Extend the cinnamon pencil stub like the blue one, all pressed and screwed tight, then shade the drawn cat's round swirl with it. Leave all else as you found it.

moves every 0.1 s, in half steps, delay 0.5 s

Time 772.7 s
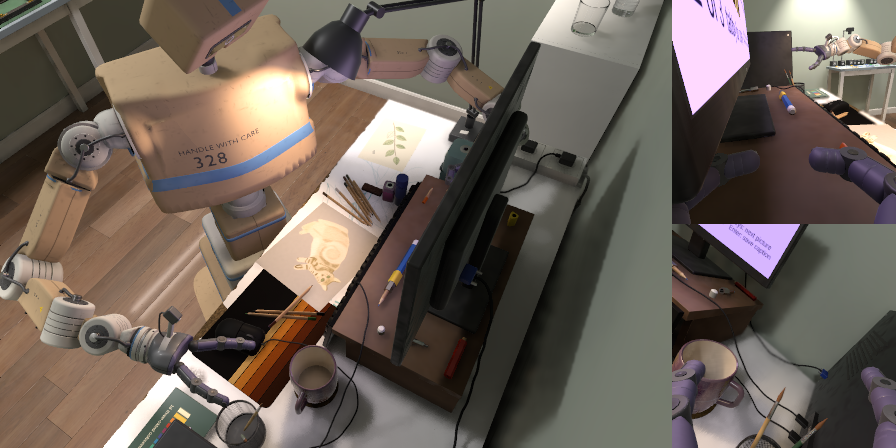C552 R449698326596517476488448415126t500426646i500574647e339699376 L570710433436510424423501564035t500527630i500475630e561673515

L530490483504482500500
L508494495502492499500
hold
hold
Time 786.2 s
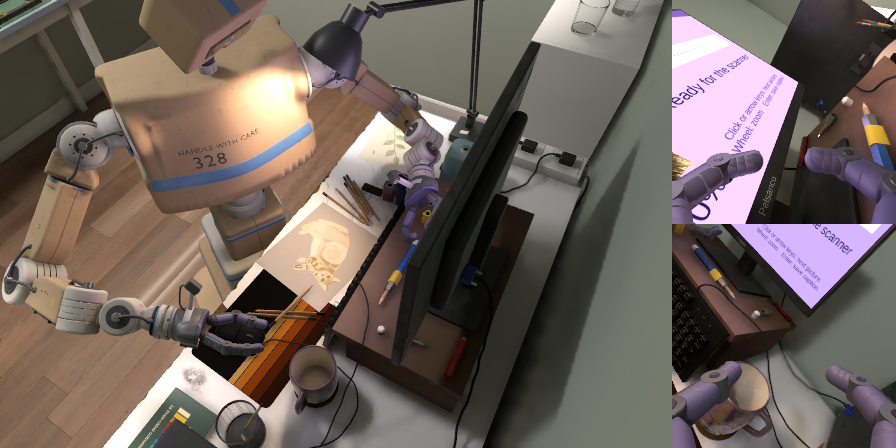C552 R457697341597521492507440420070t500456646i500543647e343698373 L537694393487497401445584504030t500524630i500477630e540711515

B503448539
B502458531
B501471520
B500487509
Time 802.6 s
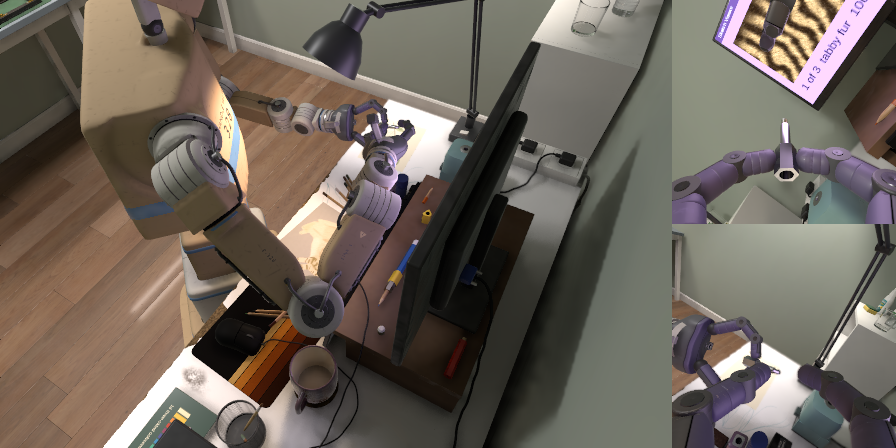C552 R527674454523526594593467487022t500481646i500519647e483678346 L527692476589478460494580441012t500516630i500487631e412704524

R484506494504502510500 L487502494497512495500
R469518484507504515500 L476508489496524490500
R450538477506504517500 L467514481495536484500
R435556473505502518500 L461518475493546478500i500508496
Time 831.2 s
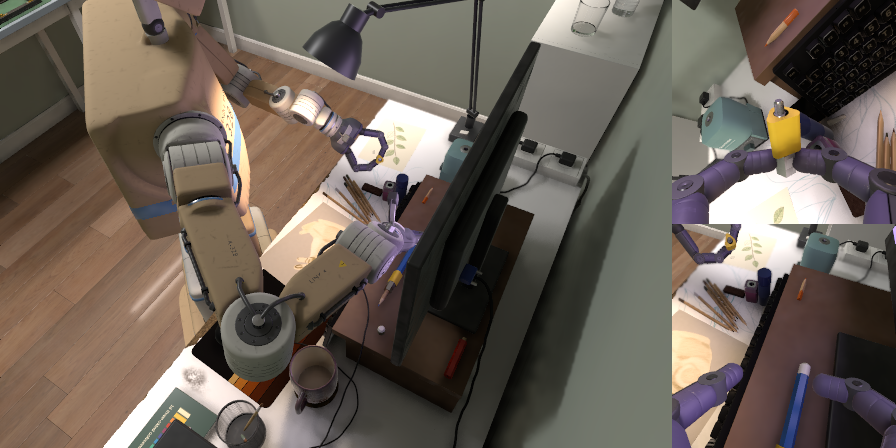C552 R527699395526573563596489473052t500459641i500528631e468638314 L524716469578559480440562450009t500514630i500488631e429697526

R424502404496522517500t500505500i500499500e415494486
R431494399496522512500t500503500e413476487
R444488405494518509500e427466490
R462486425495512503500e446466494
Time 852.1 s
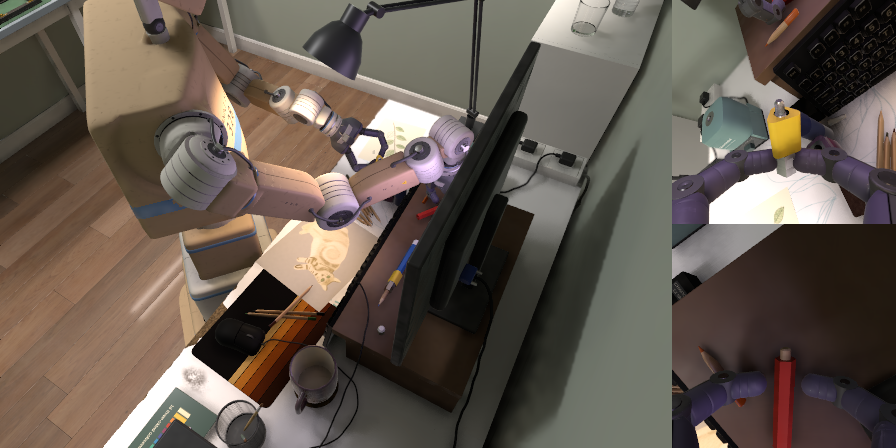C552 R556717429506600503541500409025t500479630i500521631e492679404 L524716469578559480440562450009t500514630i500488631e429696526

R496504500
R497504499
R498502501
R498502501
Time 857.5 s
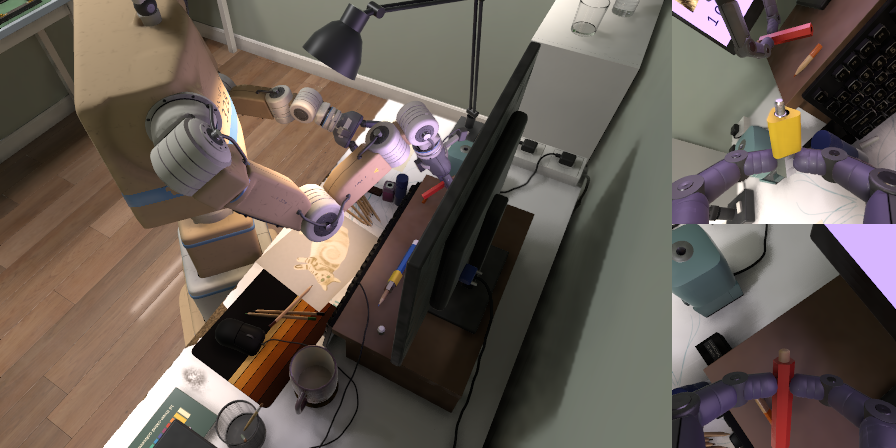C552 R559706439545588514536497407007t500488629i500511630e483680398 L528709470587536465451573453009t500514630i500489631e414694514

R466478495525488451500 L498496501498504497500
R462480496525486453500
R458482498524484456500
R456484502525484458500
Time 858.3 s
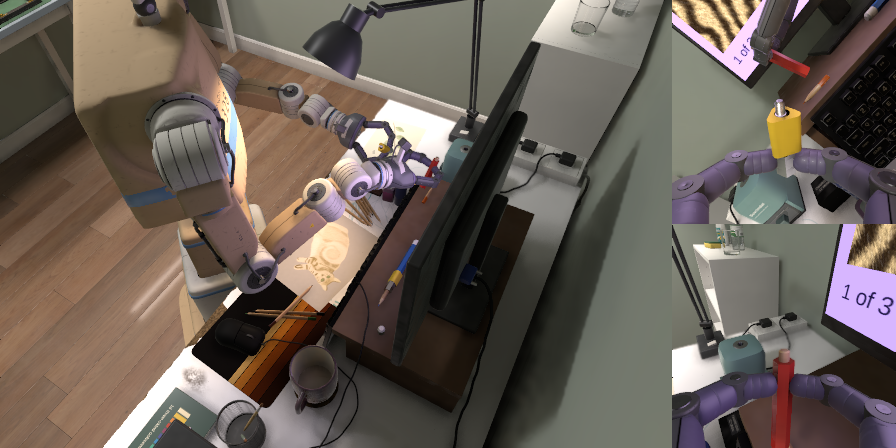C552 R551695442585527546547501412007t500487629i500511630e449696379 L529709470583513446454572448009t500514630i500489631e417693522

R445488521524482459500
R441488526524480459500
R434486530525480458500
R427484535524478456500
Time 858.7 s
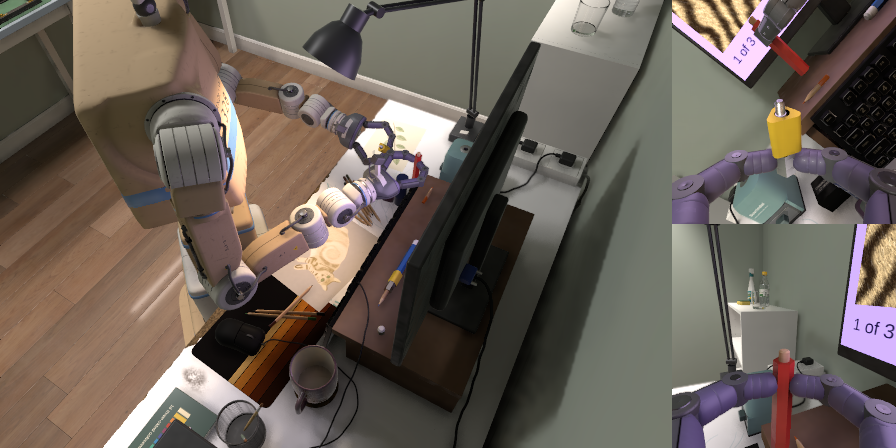C552 R542691444582495557557500418007t500487629i500511630e440696370 L530709470583513446454572448009t500514630i500489631e417693522

R420484539524476456500
R430486535521478463500
R443486529517482470500
R466490517510488482500
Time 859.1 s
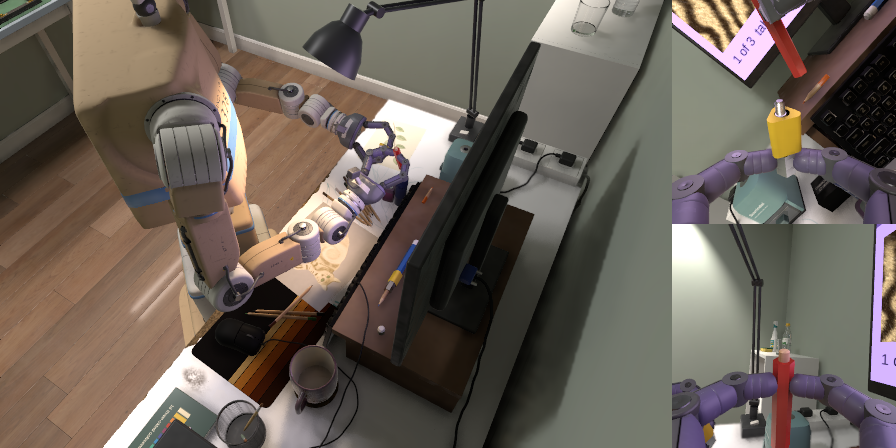C552 R530689449568463563566496425007t500487629i500511630e438696369 L530709470583513446454572448009t500514630i500489631e417693522

hold
R496496500
hold
hold
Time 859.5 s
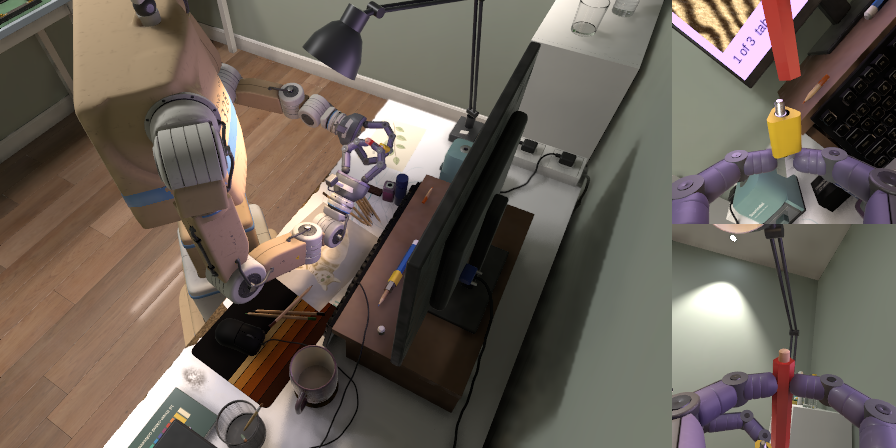C552 R515686456545437563575487435007t500487629i500511630e443696373 L530709470583513446454572448009t500514630i500489631e417693522

hold
hold
L499496498
hold
hold
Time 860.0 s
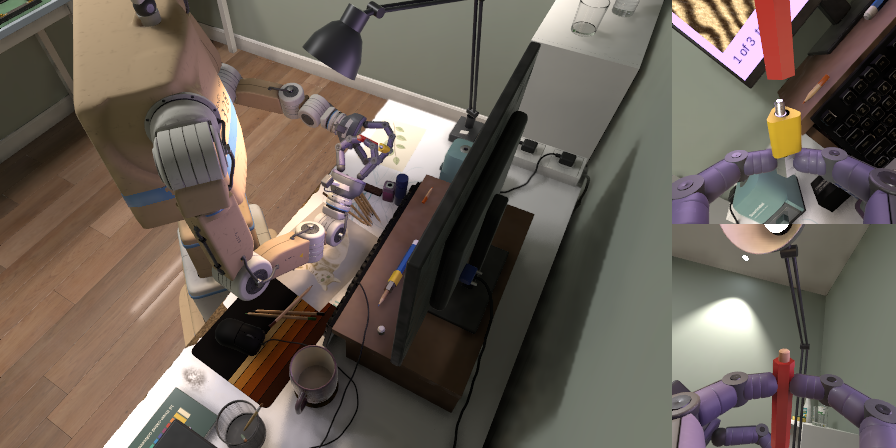C552 R512685458539433563576485437007t500487629i500511630e446696375 L530709470583513446454572448009t500514630i500489631e417693522

L497498499
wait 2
B500500499
B500501498
B500501496
B500501494
B501501493
B501502492
B501502491
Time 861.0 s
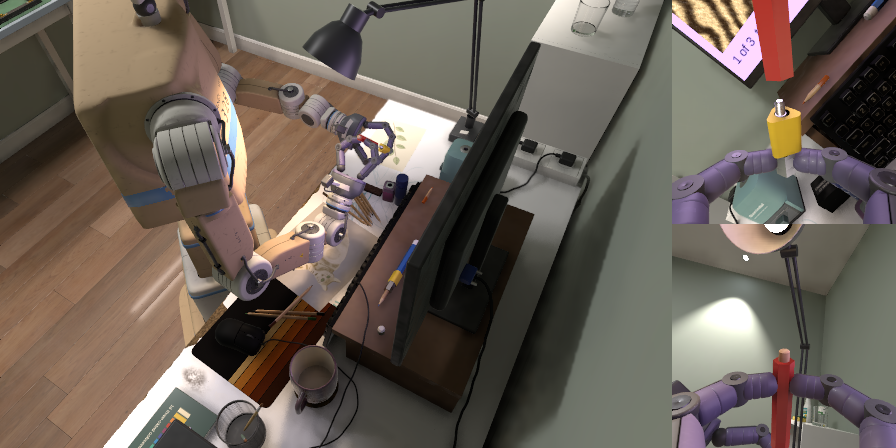C552 R512685457539433563576485437007t500487629i500511630e446696375 L530709470583513446454572448009t500514630i500489631e417693522

B500503490
B500503488
B501503487
B501503486
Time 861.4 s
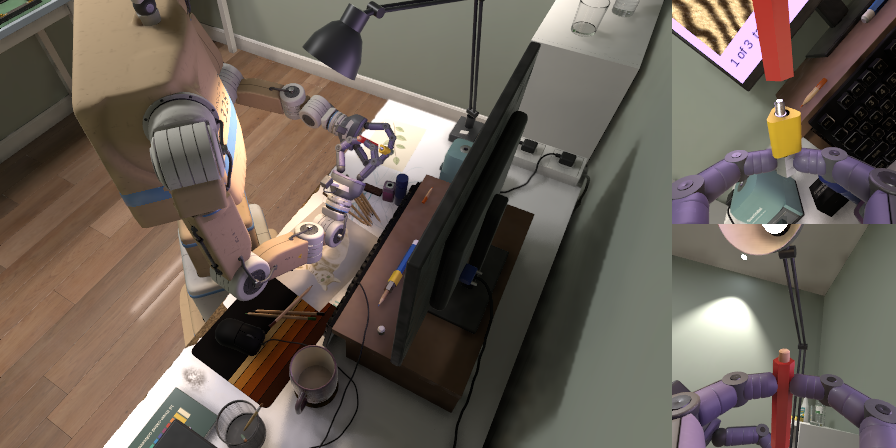C552 R512685456540433562575485436007t500487629i500511630e445696375 L530709469582513445454572448009t500514630i500489631e418693522

B501503485
B501503485
B501504484
B501504483
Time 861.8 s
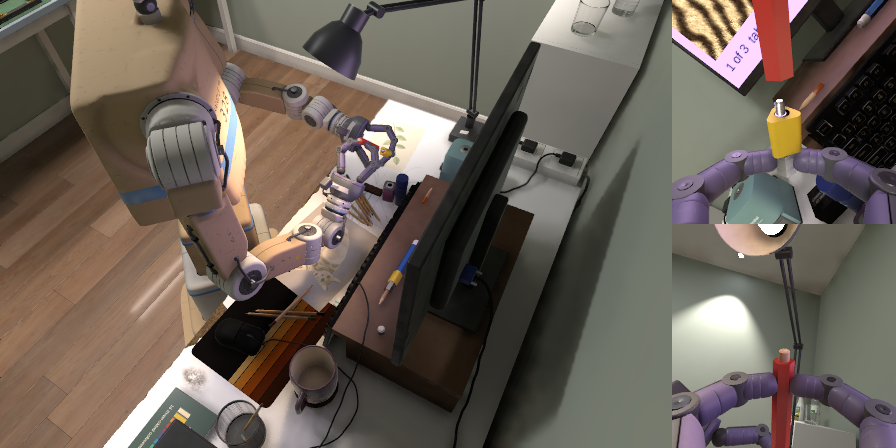C552 R512685455542433561573485434007t500487629i500511630e443696375 L530709466581513442452572450009t500514630i500489631e420693523

B501504482
B501504482
B501504482
B501504482
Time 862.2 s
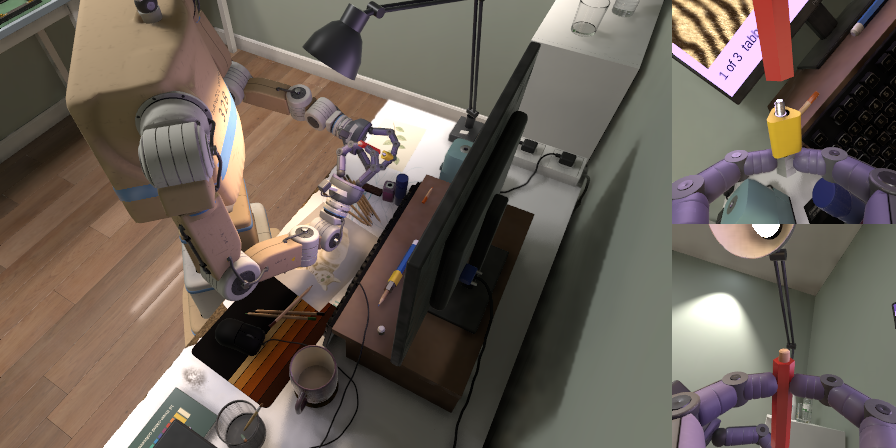C552 R512685452544433559571485431007t500487629i500511630e440696375 L531709463578513439450572452009t500514630i500489631e424693524

B501504482
B501504482
B501505481
B501505481
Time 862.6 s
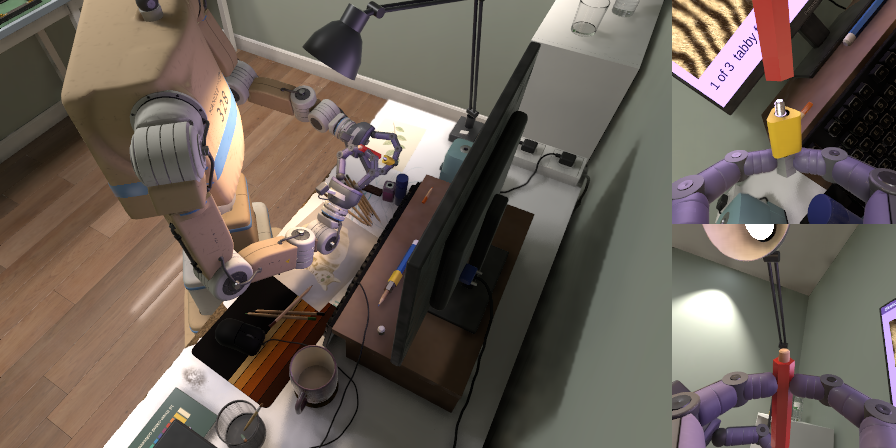C552 R512685448547433557567485427007t500487629i500511630e436696376 L532709458575513435448572455009t500514630i500489631e428693525

B501504482
B501504482
Ri500468471 B501504483
B501504483
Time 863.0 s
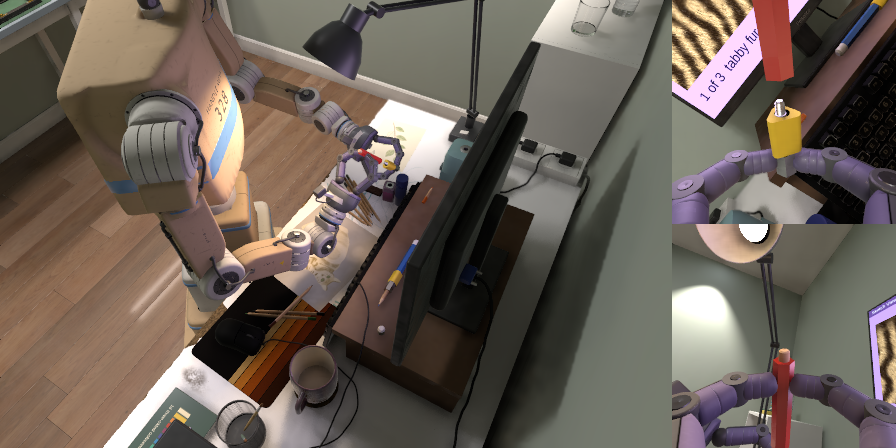C552 R512685445550433555563485424007t500487629i500511630e432696376 L532709454571513431445572457009t500514630i500489631e431693526

B501503484
B501503485
B501503486
B501503487
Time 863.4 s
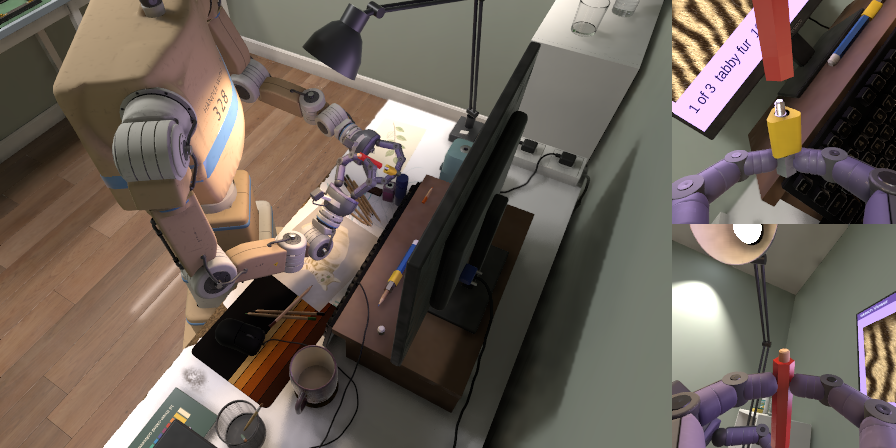C552 R512685441553433552559485420007t500487629i500511630e428696377 L532709449568513427443572460009t500514630i500489631e436693527

B501503488
B501503489
B500502490
B500502491
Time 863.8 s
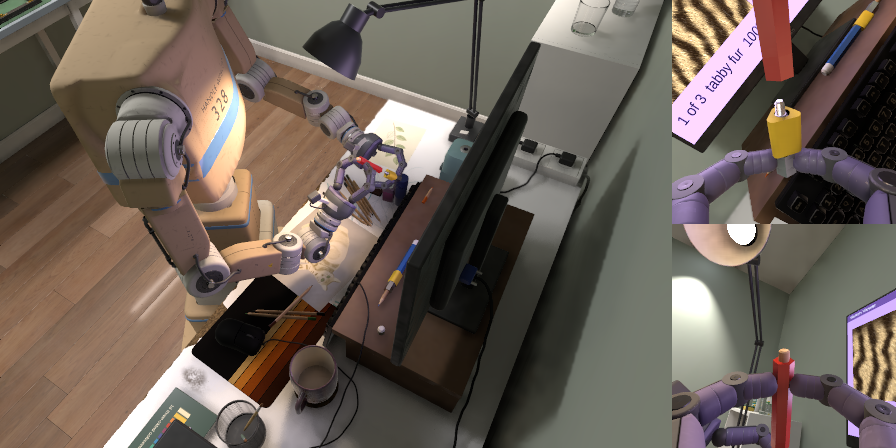C552 R511685438556433549555485418007t500487629i500511630e425696378 L532709445564513424441572463009t500514630i500489631e439693527

B500502493
B501501494
B501501496
B500501497
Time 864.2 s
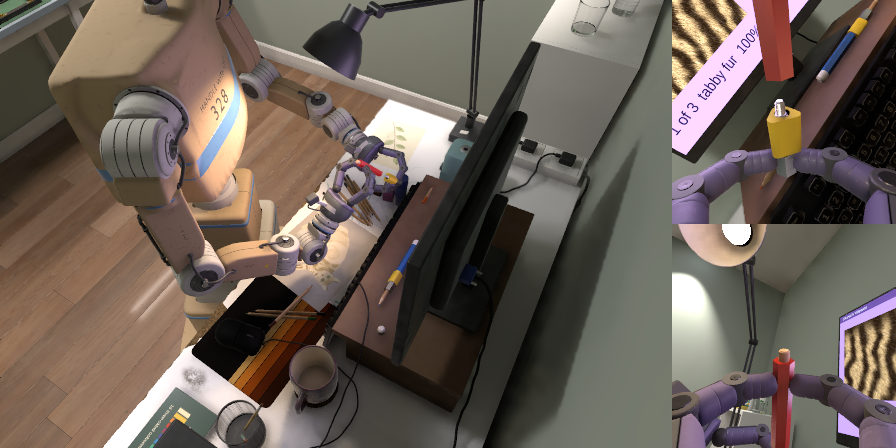C552 R511685436557433547552485416007t500487629i500511630e423696379 L532709442561513422440572465009t500514630i500489631e442693527

hold
B500500498
B500501495
B500501494
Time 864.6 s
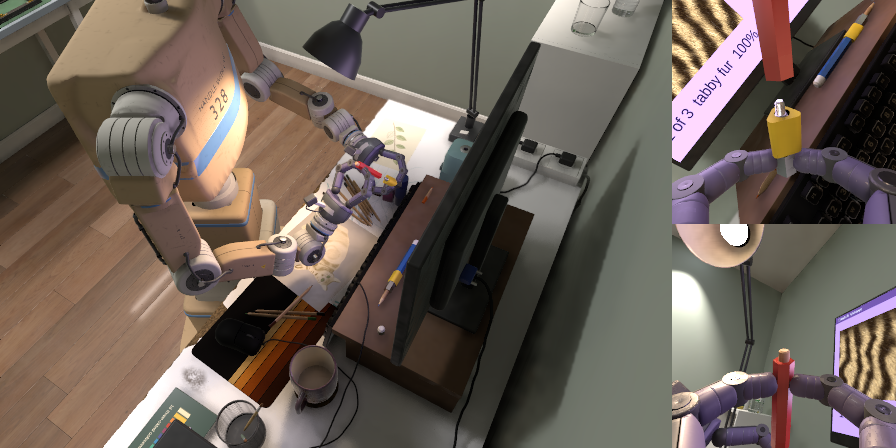C552 R511685435558433546550485415007t500487629i500511630e421696379 L532709440560513421439572466009t500514630i500489631e444693527

hold
hold
hold
R498498501
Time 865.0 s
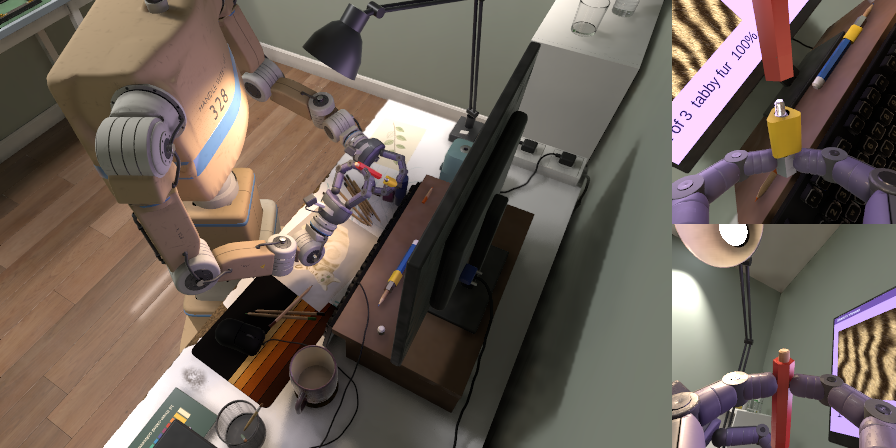C552 R510685434559433546550485414007t500487629i500511630e421696379 L532709440559513420439572467009t500514630i500489631e444693528

R503500501
R504504500501500497500
R507504500
R506504501502500499500
R506504501502498499500t500520485i500468470
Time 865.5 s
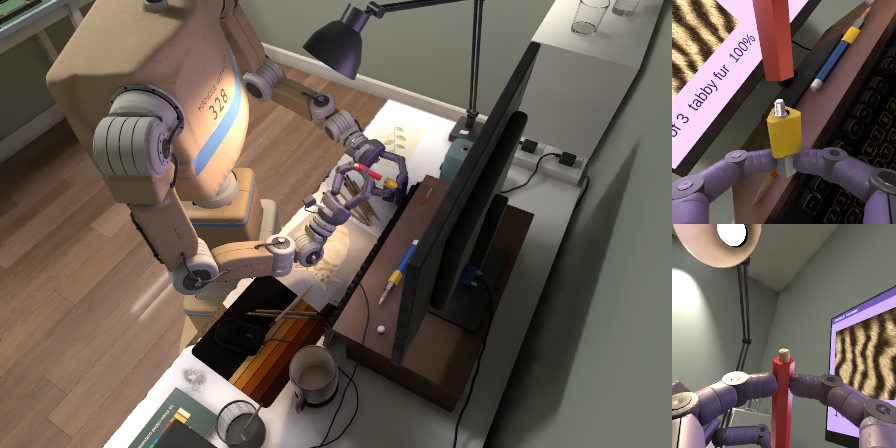C552 R510685433559433545549485414007t500487629i500511630e420696380 L531709439558513420439572467009t500514630i500489631e445693527

R506504501
R504504502501500497500
R503504501
R501502502
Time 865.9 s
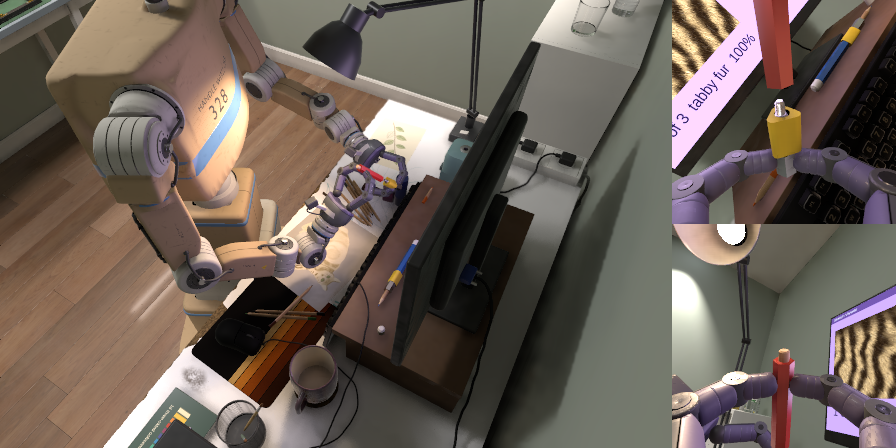C552 R511686433558432545549485414007t500487629i500511630e422696380 L531709439558513420439572467009t500514630i500489631e445693527

R501502502
R502502503
R504502502
R504502502
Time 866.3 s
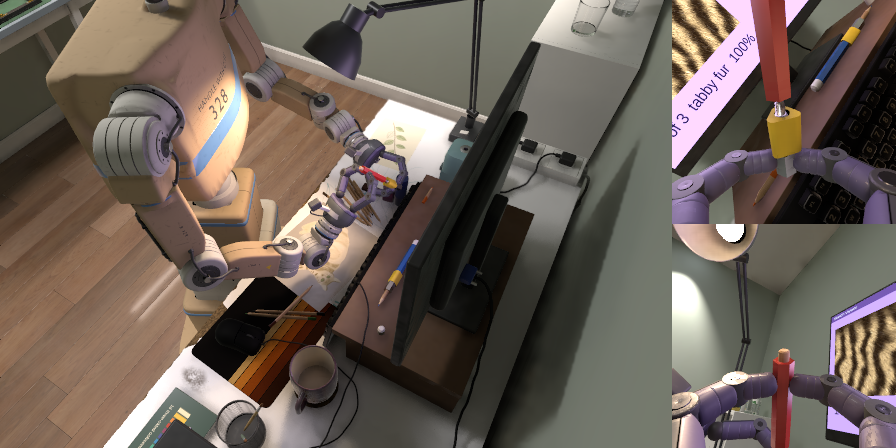C552 R513687433557431545549485414007t500487629i500511630e425696382 L531709439558513420439572467009t500514630i500489631e445693527

R501500502
hold
R497496499 L497496499
hold
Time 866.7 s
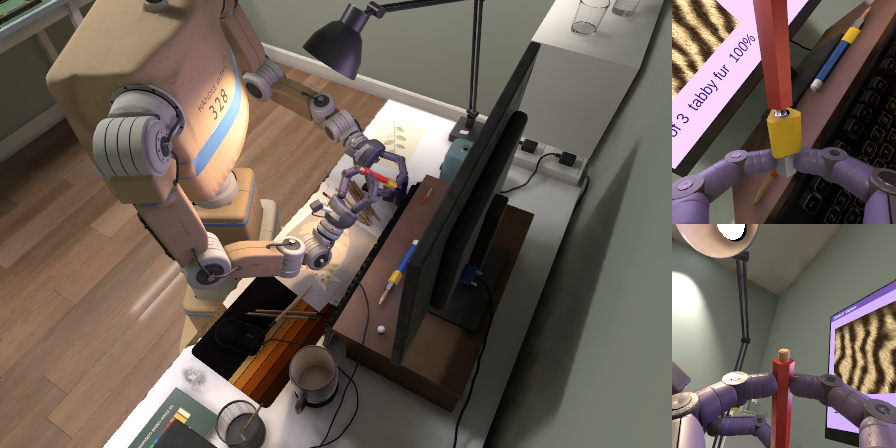C552 R514688434557431544549485414007t500487629i500511630e426696382 L531709439558513420439572467009t500514630i500489631e445693527

hold
hold
hold
hold
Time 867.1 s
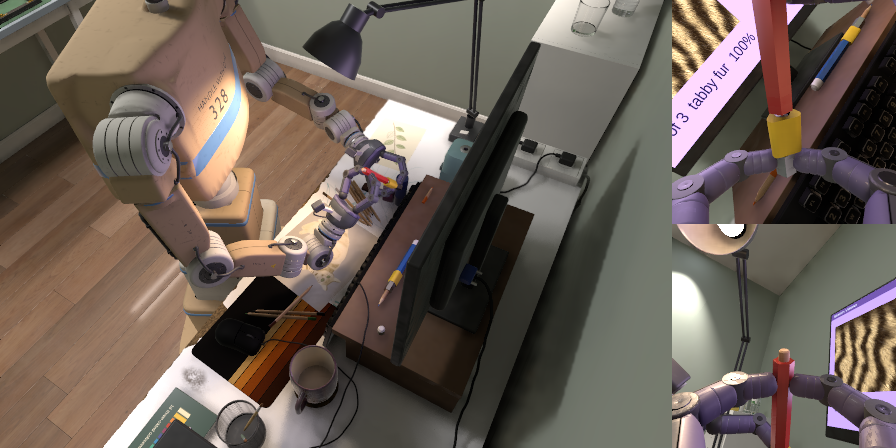C552 R514689434557431544549485414007t500487629i500511630e427696383 L532709439558513420439572467009t500514630i500489631e445693527

Rt500512492i500479485
Rt500501499i500497499
Rt500498500i500501500
Rt500496500i500504500
Rt500491500i500510500
Rt500491500i500510500
Rt500496500i500506500
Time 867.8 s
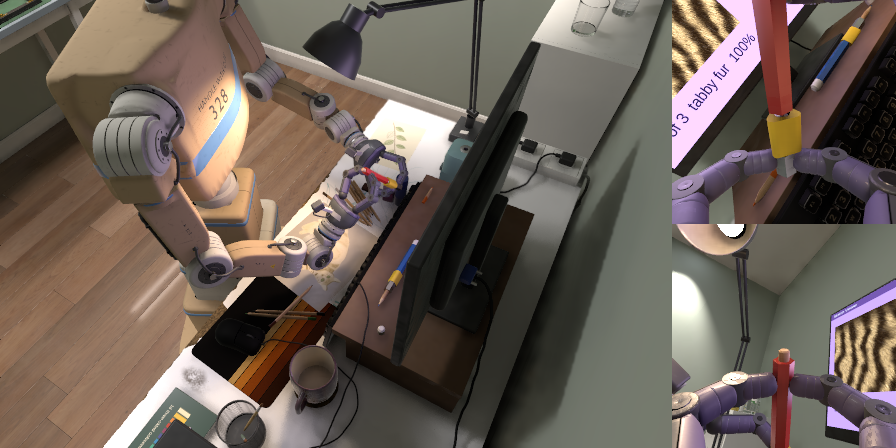C552 R514689434557431544549485414007t500487629i500511630e427696383 L532709439558513420439572467009t500514630i500489631e445693527

hold
hold
hold
hold
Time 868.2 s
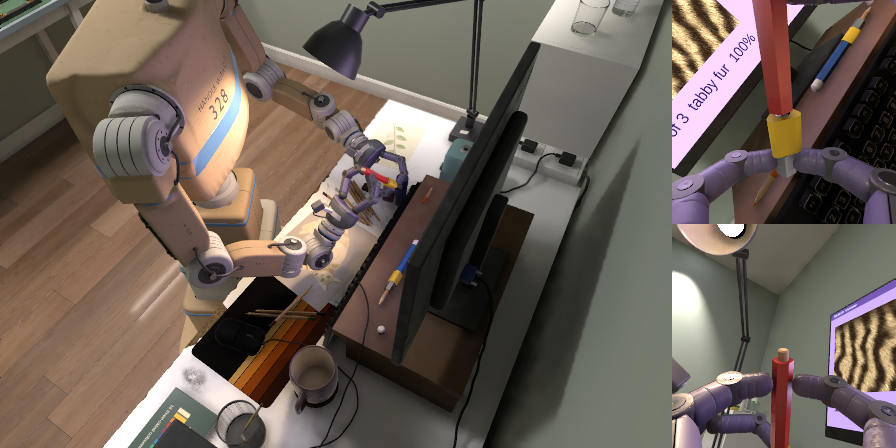C552 R514689434557431544549485414017t500482630i500515630e427696383 L532709439558513420439572467009t500514630i500489631e445693527

hold
L498498501
hold
R498498501495502508500
R498498501488504522500
R496496500483504532500
R494496499479506537500
R497496499477506538500
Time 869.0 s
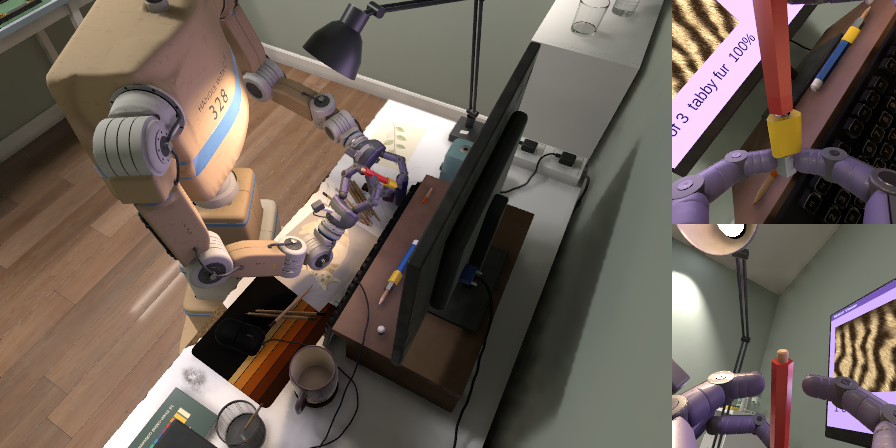C552 R514689434557431544549485414027t500478630i500521630e427696383 L532709439558513420439572467009t500514630i500489631e445693527

R498496501477506538500
R499496503479506537500
R498496501477508538500
R497496502477508538500
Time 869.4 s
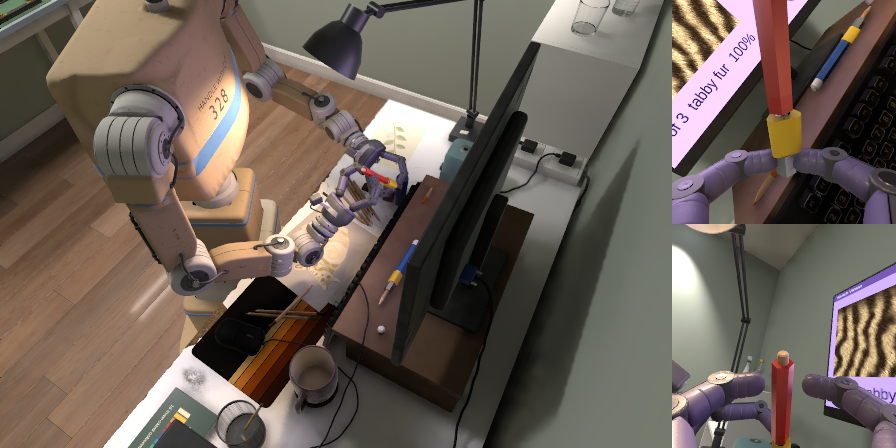C552 R514689434568445548549486414027t500478630i500521630e419696379 L532709439558513420439572467009t500514630i500489631e445693527

R497498502479506537500
R498498501480506539500
R498496501478506540500
R498496501477506538500
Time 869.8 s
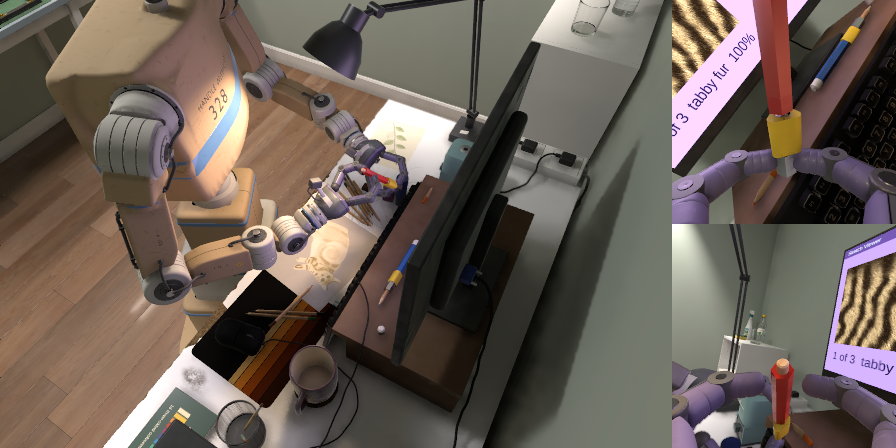C552 R515689434582474551549485414027t500478630i500521630e408695374 L532709439558513420439572468009t500514630i500489631e445693527

R498498501477506538500
R498498501469504534500
R498496501452496526500
R498496501433484517500
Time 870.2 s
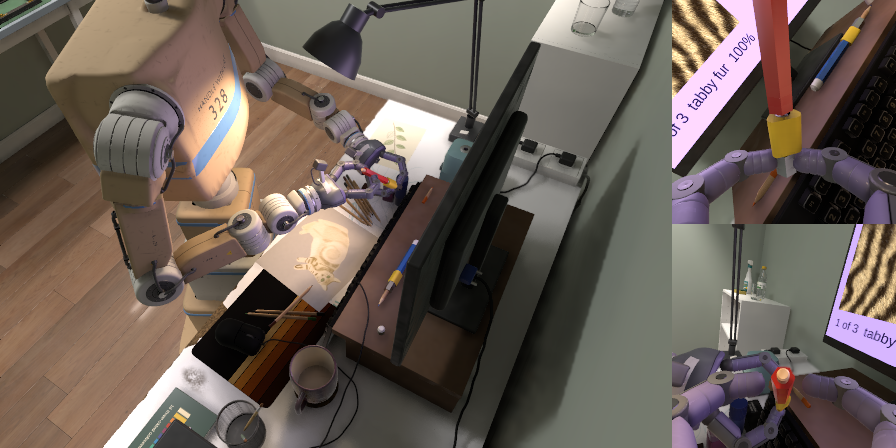C552 R515690434587505549549486414027t500478630i500521630e405694373 L532709439558513420439572467009t500514630i500489631e445693527

R498498504414468510500e594498525
R497498502404454506500
R497498499404446506500
R495498503412440504500e553488583
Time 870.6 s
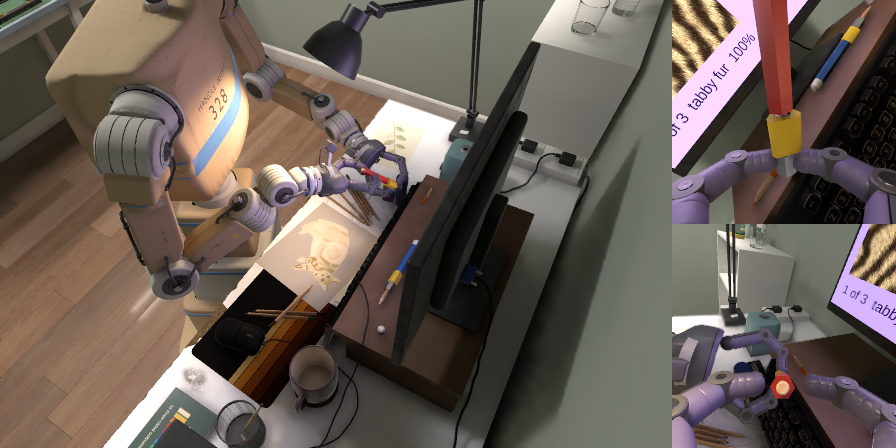C552 R515690434583535542551481416027t500478630i500521630e411696377 L532709439558513420439572467009t500514630i500489631e445693527

R495498503421434491500
R497498499430430480500
R499498498433426477500
R497498499436428477500
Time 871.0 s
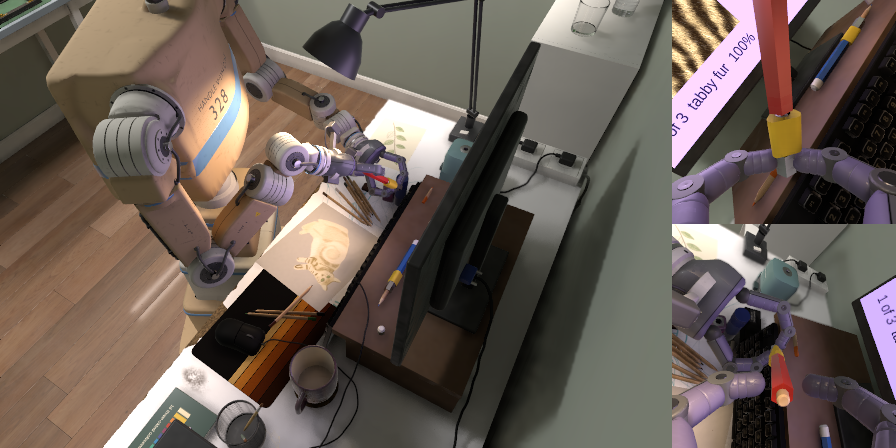C552 R515691434572562531569443456027t500478630i500521630e428696383 L532709439558513420439572467009t500514630i500489631e445693527

R498498501436428477500
R498498501434428475500
R498498501433424474500
R497498499434426475500
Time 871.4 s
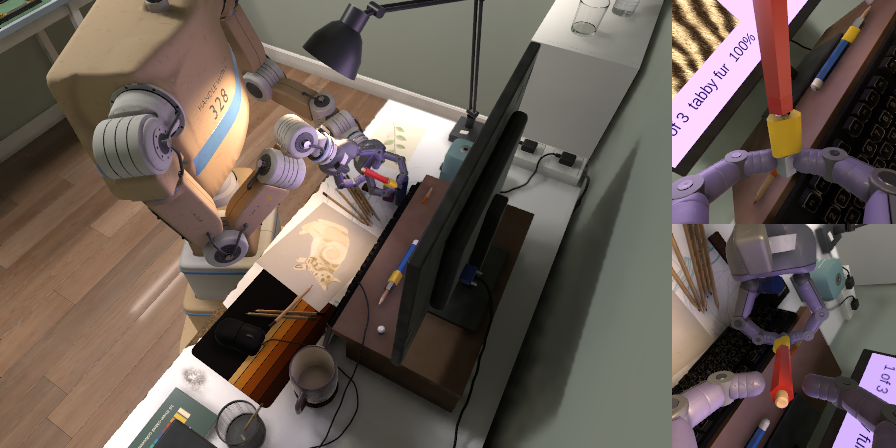C552 R514691434565572525567431527027t500478630i500521630e434694394 L532709439558513420439572467009t500514630i500489631e445693527

R497496499434428475500
R497496499434426475500
R497498499434426475500e499498506
R498498501434426475500
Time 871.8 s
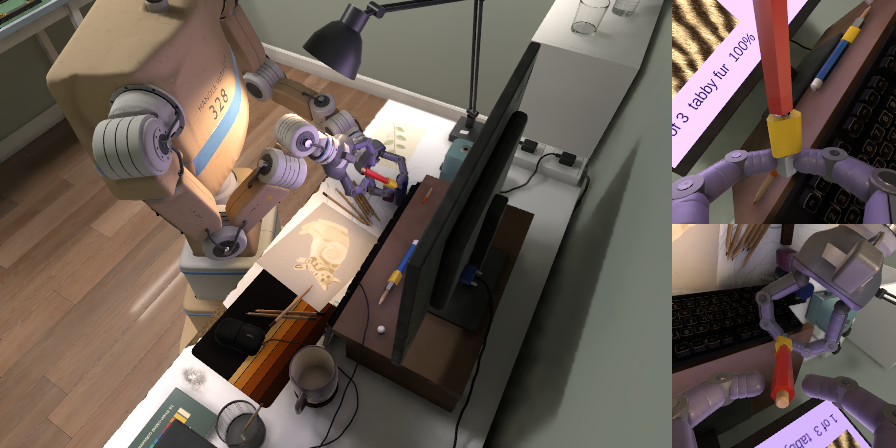C552 R515691434564573524526449582027t500478630i500521630e433694398 L532709439558513420439572467009t500514630i500489631e445693527

R499498498433426474500e502500499
R497498499440432477500e502502496
R497498499450444482500
R498496501465462487500
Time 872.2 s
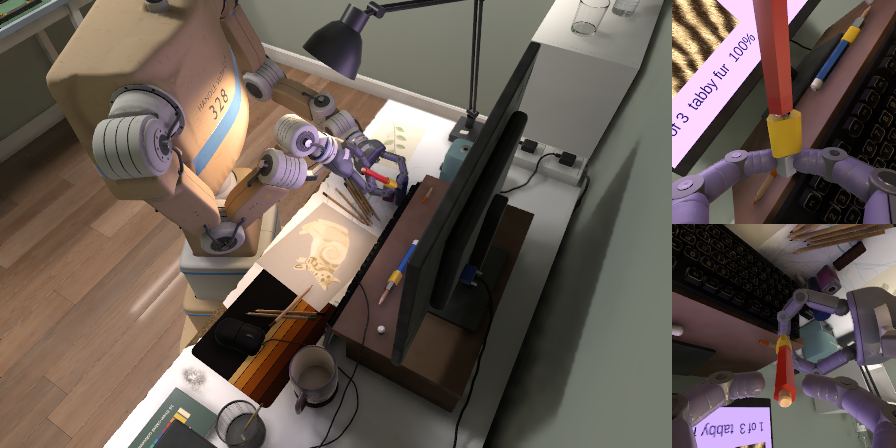C552 R514691434564573525472492596027t500478630i500521630e432694401 L532709439558513420439572467009t500514630i500489631e445693527

R498496501484482494500
hold
R497498499500500500500
hold
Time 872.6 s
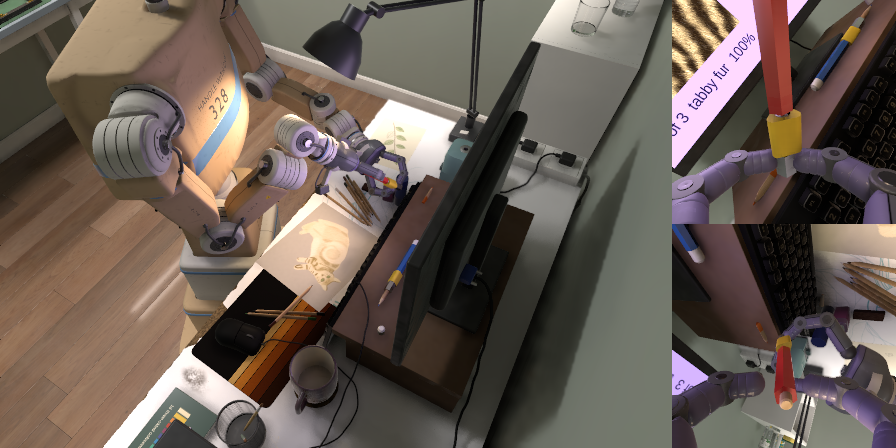C552 R514691434564573525433537564027t500478630i500521630e432694401 L532709439558513420439572467009t500514630i500489631e445693527

Rt500506500i500495500
R498498501502502499500
Ri500495500
Rt500502500i500495500
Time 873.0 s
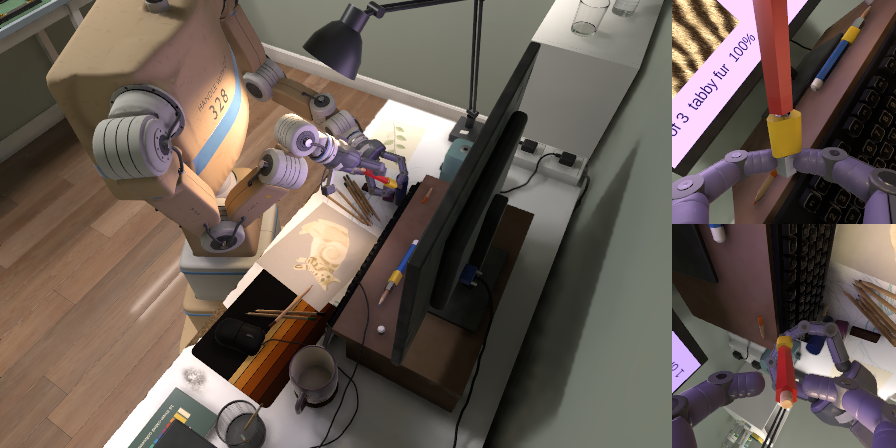C552 R514691434564573525428547551027t500478630i500521630e432694402 L532709439558513420439572467009t500514630i500489631e445693527

R497498499507508503500t500502500i500495500
R497498499521526508500t500502500i500495500
R498498501540546515500t500503500i500495500
R498498501558564520500t500501499i500497498
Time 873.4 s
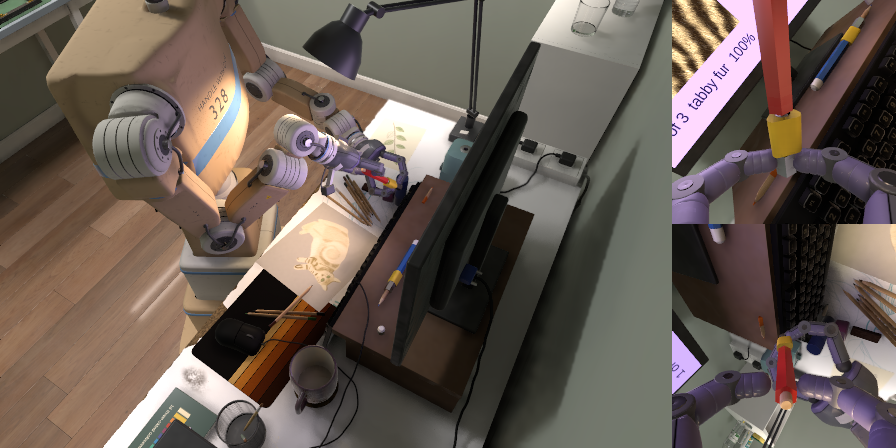C552 R514691434565572524428547552018t500483629i500517630e432694401 L532709439558513420439572467009t500514630i500489631e445693527

R498498501568576525500t500505497i500490494
R497496499574582526500t500510494i500484489
R498496501574580526500t500511493i500483488
R498498501571580526500t500512493i500481488
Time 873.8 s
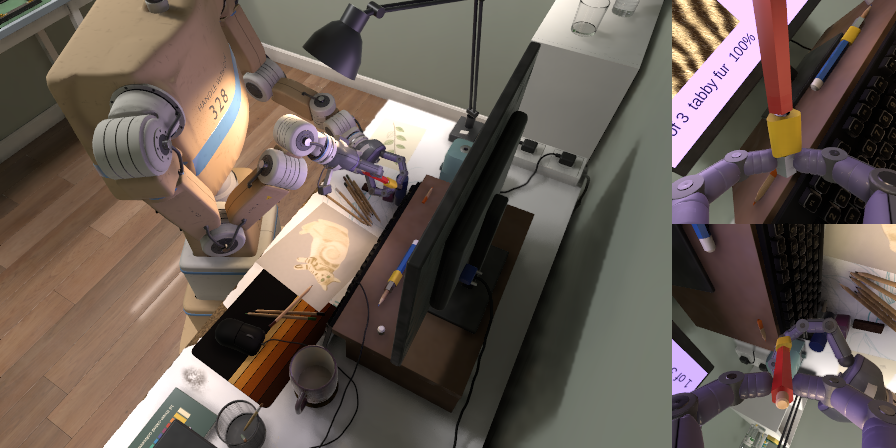C552 R514691434565572524434538564011t500485630i500513631e432694400 L532709439558513420439572467009t500514630i500489631e445693527

R498498501571580526500
R499496498574582526500
R497496499574582526500
R497498499574582526500
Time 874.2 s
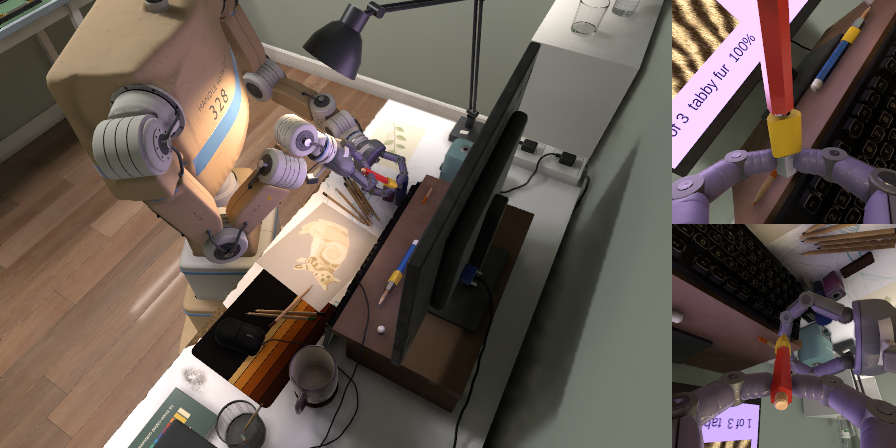C552 R514691434565572524477488597009t500486629i500511630e434694396 L532709439558513420439572468009t500514630i500489631e445693527

R497498499574582526500
R498498501572580527500
R498496501574582526500
R498498501574582526500
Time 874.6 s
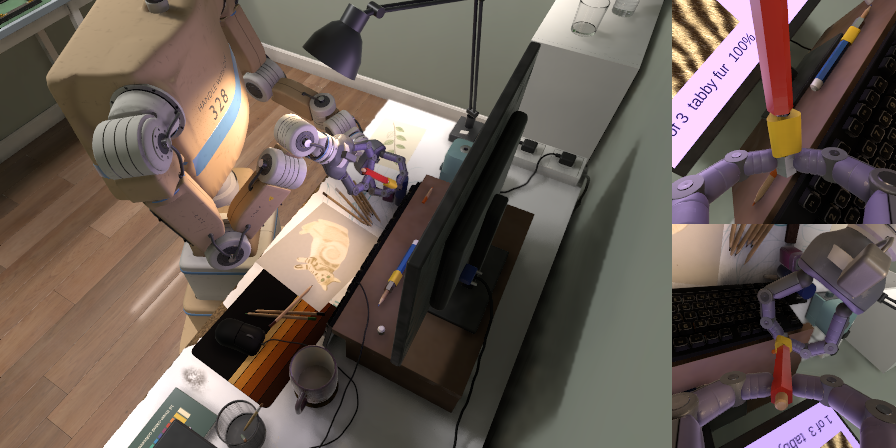C552 R515691434565572524536443574009t500486629i500511630e435694392 L532709439558513420439572467009t500514630i500489631e445693527

R497498499574582526500
R497498499574582526500
R497498499574582526500
R498498501571580526500
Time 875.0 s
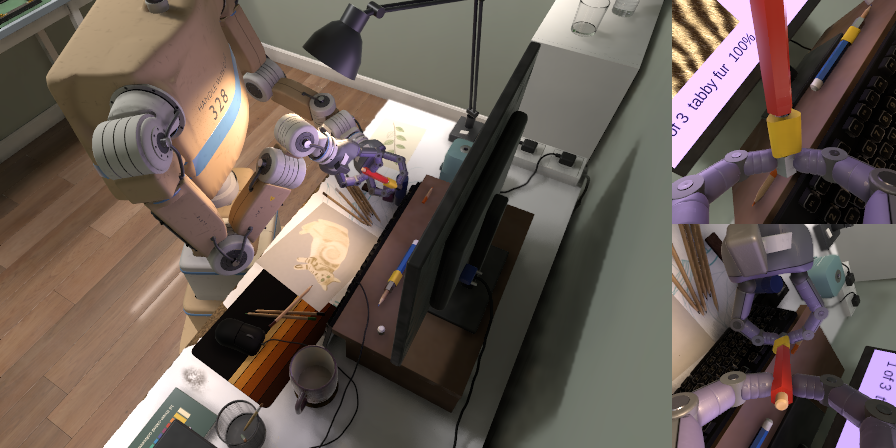C552 R515691434565572524574433506009t500486629i500511630e437694389 L532709439558513420439572467009t500514630i500489631e445693527

R498496501572580527500
R497498499574582526500
R497498502574582526500
R498498501574582526500
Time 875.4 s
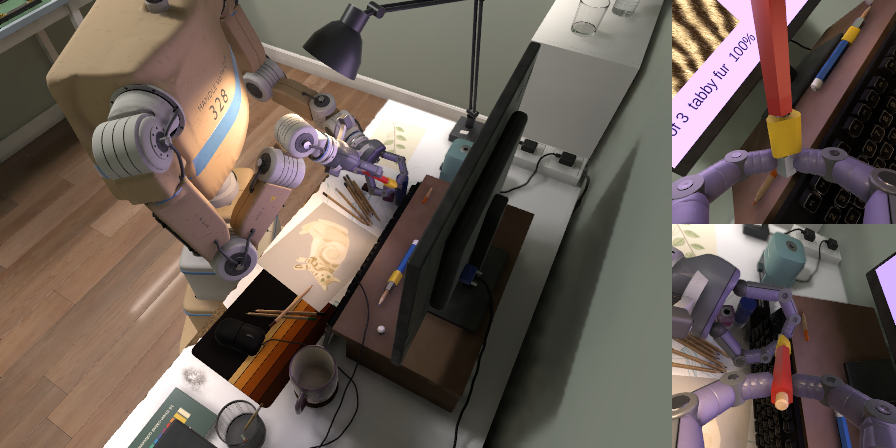C552 R515691434565572524565464433009t500486629i500511630e439693385 L532709439558513420439572467009t500514630i500489631e445693527

R498496501567574523500
R498498501555562519500
R498496501537542514500
R498498501518520505500
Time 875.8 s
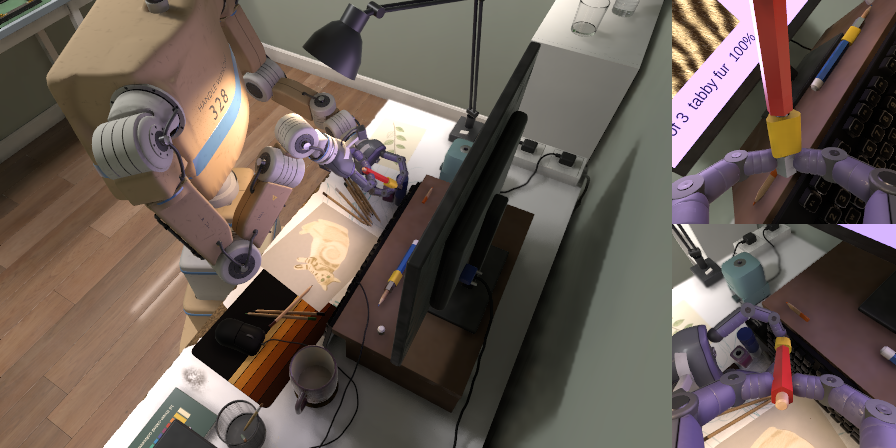C552 R515691434565572524516517403009t500486629i500511630e441692382 L532709439558513420439572467009t500514630i500489631e445693527

R498496501506506501500
hold
hold
hold
